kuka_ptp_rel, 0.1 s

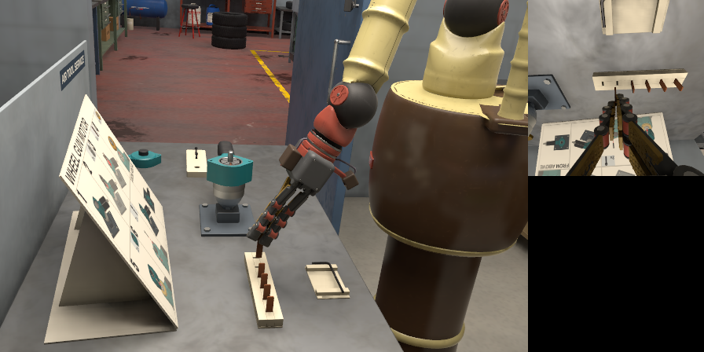R joints -55 1 83 69 -80 18 115, 428 415 89, 47 14 -87, -27 96 1, 2. Torso joints 408. Base. Camera 364 1201 527, 8 -92 -39, -99 -12 8

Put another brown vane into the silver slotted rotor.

PTP_REL {A1 1.26, A2 -1.09, A3 -2.87, A4 3.55, A5 3.07, A6 0.37, A7 -1.77}
GRIP(0.0)
